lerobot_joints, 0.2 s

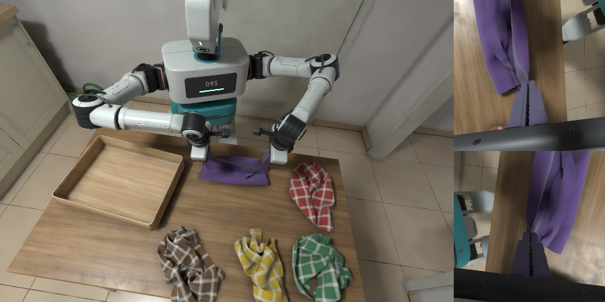R joints 110 32 -97 103 -56 83 1, 369 -61 72, -23 21 -95, 90 -34 -29, 2. L joints 120 25 -114 81 -51 95 -61, 448 144 91, -25 1 -97, -91 35 24, 2. Torso joints 195. Base. Camera 870 -169 800, -56 20 -80, 26 96 6
{"right_j1.pos": 110.1, "right_j2.pos": 32.4, "right_j3.pos": -96.8, "right_j4.pos": 103.3, "right_j5.pos": -55.9, "right_j6.pos": 83.3, "right_j7.pos": 0.6, "right_grip.pos": 2, "left_j1.pos": 120.3, "left_j2.pos": 25.1, "left_j3.pos": -114.2, "left_j4.pos": 81.2, "left_j5.pos": -50.8, "left_j6.pos": 95.1, "left_j7.pos": -61.4, "left_grip.pos": 2, "t1.pos": 195.4, "forward.pos": 0.0, "left.pos": 0.0, "turn_left.pos": 0.0}

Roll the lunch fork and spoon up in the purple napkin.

{"right_j1.pos": 109.0, "right_j2.pos": 32.8, "right_j3.pos": -96.5, "right_j4.pos": 100.8, "right_j5.pos": -54.4, "right_j6.pos": 84.5, "right_j7.pos": -1.5, "right_grip.pos": 0, "left_j1.pos": 119.1, "left_j2.pos": 22.8, "left_j3.pos": -113.8, "left_j4.pos": 76.2, "left_j5.pos": -50.1, "left_j6.pos": 97.2, "left_j7.pos": -63.3, "left_grip.pos": 0, "t1.pos": 195.4, "forward.pos": 0.0, "left.pos": 0.0, "turn_left.pos": 0.0}
